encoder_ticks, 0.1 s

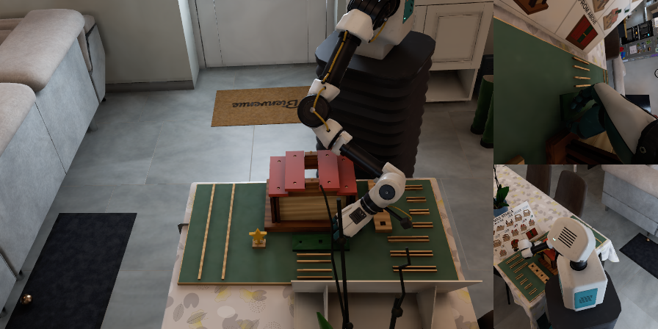R joints -19 46 86 21 -101 97, 140 -573 40, -42 22 -88, -31 -95 -9, 24, tips 15 27 124, 23 66 125, 6 67 125, -10 40 66, -21 39 60. Torso joints 440. Base. Camera 559 -1535 1254, -47 59 -66, 83 55 -9
1830,2567,3031,2289,903,3155,24,15,27,124,23,66,125,6,67,125,-10,40,66,-21,39,60,440,0,0,2048

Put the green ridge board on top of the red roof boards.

1853,2548,3018,2267,896,3142,24,15,27,124,23,66,126,6,67,125,-10,40,66,-21,39,60,440,0,0,2048
